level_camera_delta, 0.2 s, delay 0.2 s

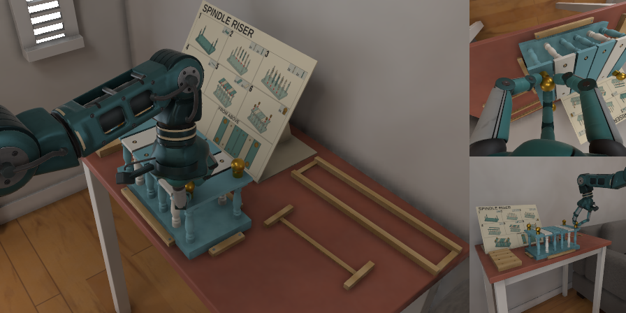R -76 595 672, 3 90 43, 5 -43 90, 22, tips 0 -20 152, 17 10 152, -17 10 152. Base. Camera 763, 1 62 78, 100 -1 0

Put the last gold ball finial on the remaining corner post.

R499501501500606501485t500509496i488492494m512494495 B500500500
